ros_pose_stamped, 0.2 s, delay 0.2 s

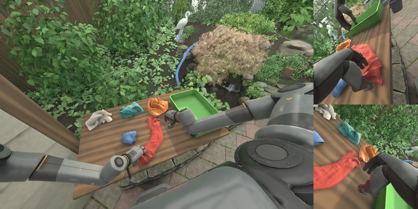R 469 -240 133, -1 0 -100, 100 9 -1, 45, tips 16 16 124, 26 77 125, 6 78 125, -15 78 121. L 342 7 53, 4 -3 -100, -59 80 -5, 49, tips 16 -14 123, 27 -80 125, 6 -80 125, -16 -80 121. Base. Camera 125 -27 747, 64 -23 -73, -33 -94 0
right_pose: {position: {x: 0.4694, y: -0.2396, z: 0.1331}, orientation: {x: -0.675, y: -0.738, z: 0.003, w: 0.002}}
right_gripper: {position: 0.0448}
right_thumb: {thumb_x: 0.0164, thumb_y: 0.0163, thumb_z: 0.1237}
right_index: {index_x: 0.0263, index_y: 0.0774, index_z: 0.1247}
right_middle: {middle_x: 0.0056, middle_y: 0.0778, middle_z: 0.1250}
right_ring: {ring_x: -0.0153, ring_y: 0.0778, ring_z: 0.1210}
left_pose: {position: {x: 0.3422, y: 0.0073, z: 0.0533}, orientation: {x: -0.313, y: 0.949, z: -0.023, w: 0.014}}
left_gripper: {position: 0.0489}
left_thumb: {thumb_x: 0.0162, thumb_y: -0.0142, thumb_z: 0.1235}
left_index: {index_x: 0.0265, index_y: -0.0796, index_z: 0.1246}
left_middle: {middle_x: 0.0056, middle_y: -0.0797, middle_z: 0.1247}
left_ring: {ring_x: -0.0155, ring_y: -0.0800, ring_z: 0.1210}
base: {forward: 0.0000, left: 0.0000, turn_left: 0.000}

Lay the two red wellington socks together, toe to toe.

right_pose: {position: {x: 0.4695, y: -0.2394, z: 0.1332}, orientation: {x: -0.675, y: -0.738, z: 0.003, w: 0.002}}
right_gripper: {position: 0.0451}
right_thumb: {thumb_x: 0.0166, thumb_y: 0.0166, thumb_z: 0.1237}
right_index: {index_x: 0.0262, index_y: 0.0772, index_z: 0.1247}
right_middle: {middle_x: 0.0056, middle_y: 0.0779, middle_z: 0.1249}
right_ring: {ring_x: -0.0152, ring_y: 0.0773, ring_z: 0.1210}
left_pose: {position: {x: 0.3432, y: 0.0068, z: 0.0342}, orientation: {x: -0.316, y: 0.948, z: -0.023, w: 0.015}}
left_gripper: {position: 0.0494}
left_thumb: {thumb_x: 0.0163, thumb_y: -0.0139, thumb_z: 0.1235}
left_index: {index_x: 0.0264, index_y: -0.0795, index_z: 0.1247}
left_middle: {middle_x: 0.0056, middle_y: -0.0791, middle_z: 0.1246}
left_ring: {ring_x: -0.0154, ring_y: -0.0795, ring_z: 0.1211}
